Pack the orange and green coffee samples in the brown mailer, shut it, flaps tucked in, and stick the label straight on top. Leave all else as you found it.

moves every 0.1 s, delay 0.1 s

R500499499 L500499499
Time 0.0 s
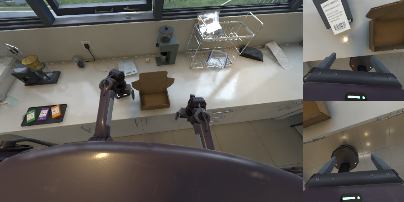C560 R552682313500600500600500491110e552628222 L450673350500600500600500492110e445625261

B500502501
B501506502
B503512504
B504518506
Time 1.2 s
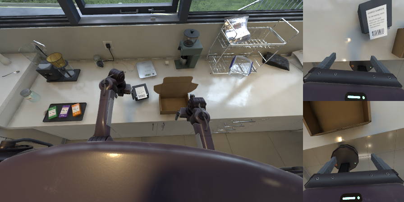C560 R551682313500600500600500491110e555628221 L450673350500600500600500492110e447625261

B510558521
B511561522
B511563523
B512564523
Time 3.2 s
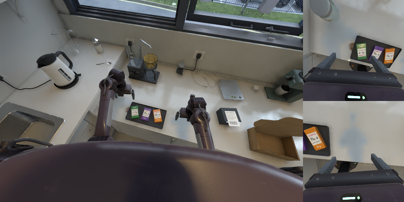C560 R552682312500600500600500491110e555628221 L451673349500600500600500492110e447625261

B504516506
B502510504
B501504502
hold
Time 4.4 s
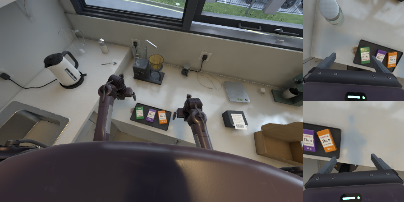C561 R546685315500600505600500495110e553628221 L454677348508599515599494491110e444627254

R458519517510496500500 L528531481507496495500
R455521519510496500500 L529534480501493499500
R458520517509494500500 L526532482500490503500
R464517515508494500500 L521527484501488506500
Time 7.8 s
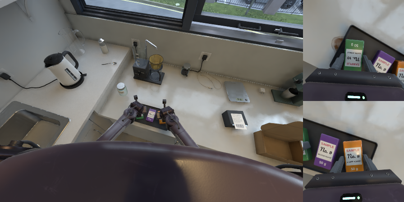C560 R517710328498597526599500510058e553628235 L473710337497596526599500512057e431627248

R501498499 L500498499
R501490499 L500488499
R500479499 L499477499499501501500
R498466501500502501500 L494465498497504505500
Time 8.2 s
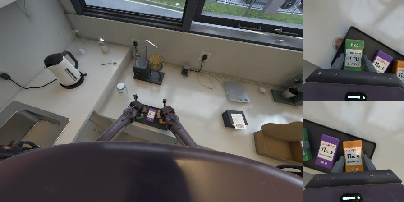C560 R517707328498597526599500510057e554628235 L473706337497597526599500512057e430627248

R496458503500505501500 L488457497496507508500
R493456506500509500500 L481457498496510505500
R490459509500511500500 L477461499498511501500
R491469508500510500500 L482470500502509496500
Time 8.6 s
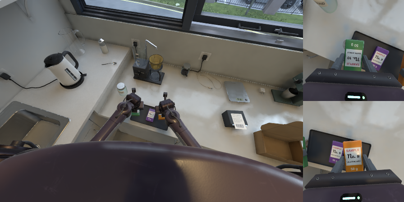C560 R515689330499597526600501500057e555628235 L466688337493597522600507499057e427627246

R494479505500507499500 L488480500504506492500
R498489501 L494490499
L499496499501500499500
hold
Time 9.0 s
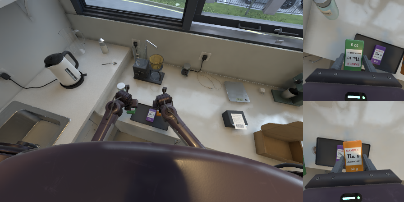C560 R513681332502597526600500492057e557627240 L462681337502597525600500492057e432628237

hold
hold
B499497499
B499492499
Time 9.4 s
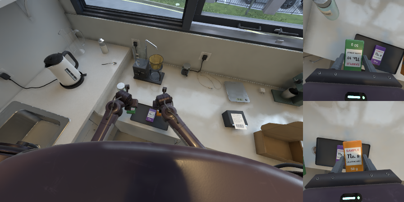C560 R513681332502597526600500492057e556627240 L462681337502597526600500492057e431628237

B498486498
B496480497
B495474495
B495470495
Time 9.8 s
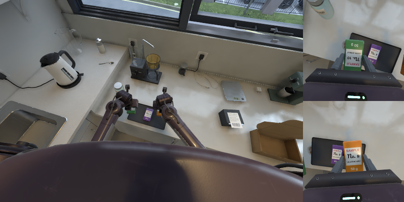C561 R513681332503597526600500492057e556627240 L462681336502597525600500492057e431628237

B494465494
B493460493
B492455492
B491451492
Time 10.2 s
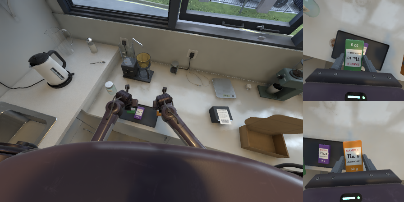C560 R513681332503597526600500492057e555627241 L462681337502597526600500492057e430628237

B490448491
B490445490
B489441490
B488438490
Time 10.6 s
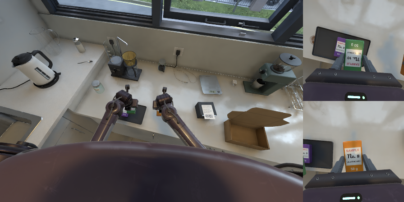C560 R513681332502597526600500492057e553627241 L462681337502597526600500492057e428628238

B488436489
B488435489
B488434489
B487433488
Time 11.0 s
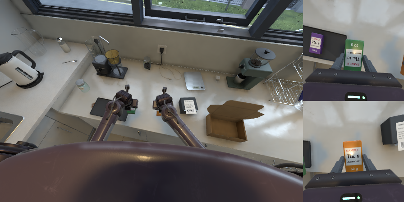C560 R513681332502597526600500492057e553627241 L462681337502597526600500492057e427628238

B487432488
B488432489
B488433489
B488434488
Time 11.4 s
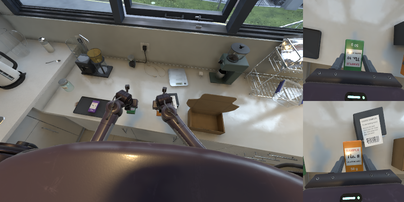C560 R513681332502597526600500492057e552627241 L462681337502597526600500492057e427628238

B488436489
B488438490
R499499499 B489441490
B490444490
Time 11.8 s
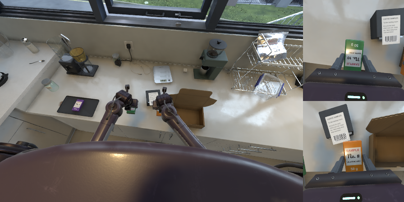C560 R512681332502597526600500492057e552627241 L461681337502597526600500492057e427628238

B490447491
B491451492
B492454492
B493459493
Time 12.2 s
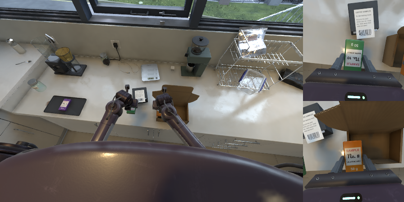C560 R512681333502597526600500492057e553627241 L461681337502597526600500492057e428628238

B493464494
B494469494
B495474495
B496479497
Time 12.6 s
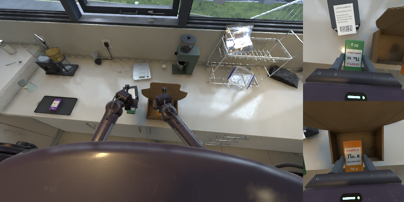C560 R512681333502597526600500492057e554627241 L461681337502597526600500492057e429628238

B497485498
B499491498
B500496499
hold
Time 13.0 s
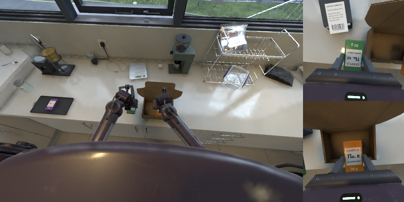C560 R512681333502597526600500492057e555627241 L461681337502597526600501492057e430628237

hold
hold
hold
hold
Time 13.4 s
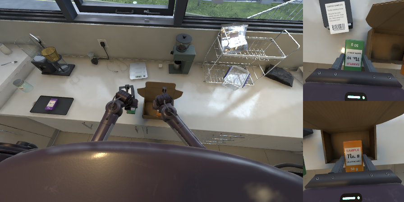C560 R513681332502597526600500492057e557627240 L462681337502597526600500492057e432628237

hold
hold
hold
R506503507
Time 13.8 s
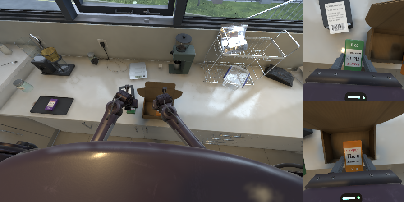C560 R513681333502597526600500492057e556627240 L462681337502597526600500492057e431628237

R512508516
R516517523
R516526525
R511536519
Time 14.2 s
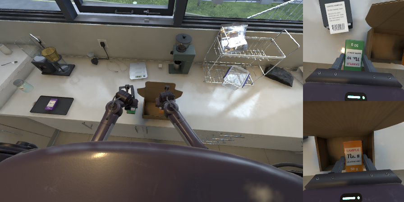C560 R518687341502597525600500492057e553627243 L462681337502597526600500492057e431628237

R505542509
R501538503
R501529501
R501520501
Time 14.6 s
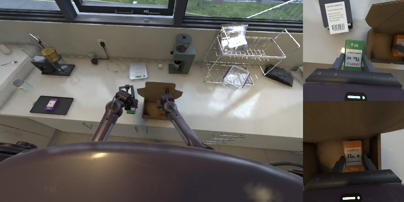C560 R520705345502597525600500492057e548626249 L462681336502597526600500492057e431628237

R500515500
R500507500
hold
R501500498
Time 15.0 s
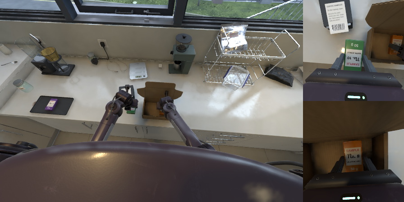C560 R520710346502597526600500492057e547625251 L462681337502597526600500492057e431628237

hold
R501500498500500500510
hold
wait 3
R500499500
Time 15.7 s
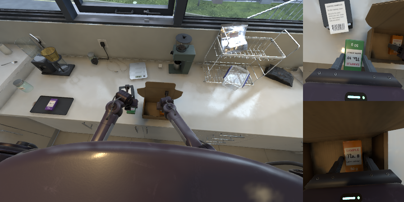C560 R520710345502597525600500492067e547625251 L462681337502597526600500492057e431628237

R500497499
R500488498501498500500
R500478496500496500500
R500466494500494499500
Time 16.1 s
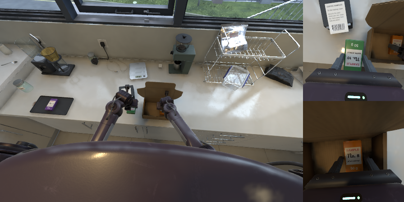C560 R520708345502597526600500493067e548625250 L462681337502597526600500492057e431628237

R502458492499491498500
R510461493499485497500
R520469495498480496500
R529477497497476495500
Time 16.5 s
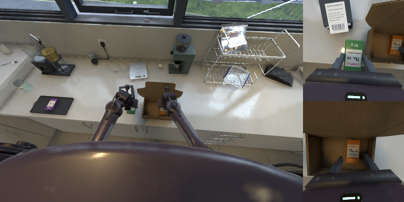C560 R522692343501597525600497509067e553627245 L462681337502597526600500492057e431628237

R534482498496472495500 L503499500
R536485497496471495500 L511501502501501499500
R536485496496471496500 L522502504502501498500
R536484496495471497500 L535503507503502497500
